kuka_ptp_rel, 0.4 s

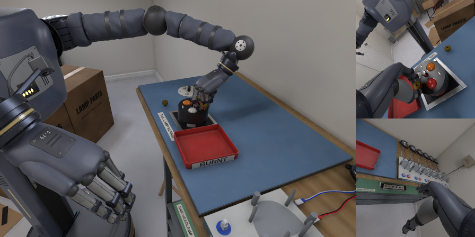R joints 69 70 -45 136 70 -95 58, 430 -262 208, 0 0 -100, 100 0 0, 96, tips 15 -12 123, 21 106 124, 4 106 125, -13 107 122, -28 104 102. L joints 98 21 -114 45 139 -104 -130, 578 198 104, 0 0 -100, 88 47 0, 15, tips 14 -31 124, 25 -61 126, 6 -61 125, -9 -41 57, -22 -41 51. Torso joints 693. Base. Camera 595 -430 497, -14 79 -59, 98 18 1

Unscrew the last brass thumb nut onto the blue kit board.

R: PTP_REL {A1 0.02, A2 0.02, A3 0.02, A4 0.06, A5 0.03, A6 -0.03, A7 0.04}
L: PTP_REL {A1 0.86, A2 8.62, A3 2.47, A4 10.39, A5 3.03, A6 13.26, A7 21.31}
L: GRIP(0.0)
L: SET_thumb({thumb_x 0.0, thumb_y 6.1, thumb_z 3.1})
L: SET_index({index_x -0.2, index_y -2.1, index_z 0.9})
L: SET_middle({middle_x 0.3, middle_y -1.3, middle_z 0.3})
L: SET_ring({ring_x -1.1, ring_y -2.1, ring_z -1.0})
